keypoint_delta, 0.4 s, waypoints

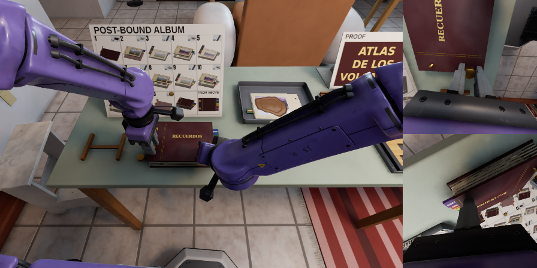R 17 482 298, -22 76 61, -95 -32 5, 0. L -143 470 308, 0 100 0, -13 1 -99, 22. Base. Head 4 53. Camera 545, 0 80 60, 100 0 0

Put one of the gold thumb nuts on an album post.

R500503501504501498495498499 L501505502501499506499500488 B500500500 E500500
